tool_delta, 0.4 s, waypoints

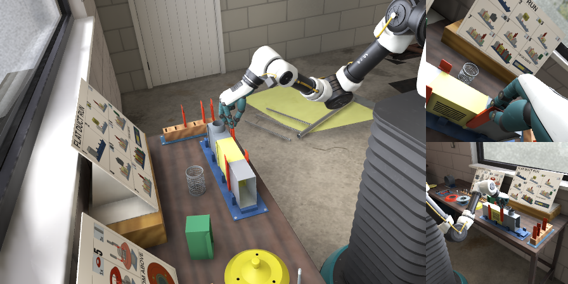R 5 563 931, -11 99 -4, -98 -11 -19, 0, tips 14 41 124, 24 49 125, 6 51 125, -10 43 56, -22 42 51. Base. Camera 1521, -6 56 83, 99 10 0

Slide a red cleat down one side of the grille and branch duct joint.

R499494544501501499501t507540476i493479489m499482489r500500500l500500501 B500500500
